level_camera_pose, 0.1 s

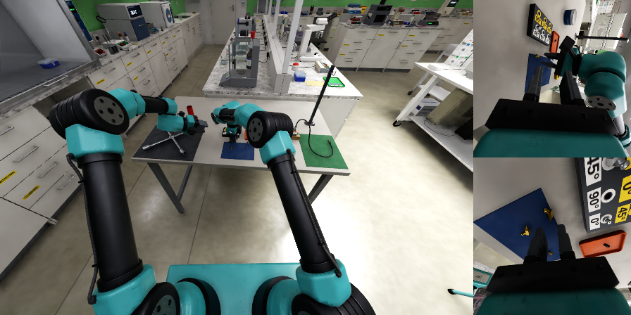R -17 622 723, 3 100 -1, 29 0 96, 22. L -180 520 704, 78 46 43, 51 -86 -2, 32. Camera 1500, 0 74 68, 100 0 0
R496655431503600499529500596022 L455630426578546543551414498032

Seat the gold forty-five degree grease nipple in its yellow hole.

R496660431
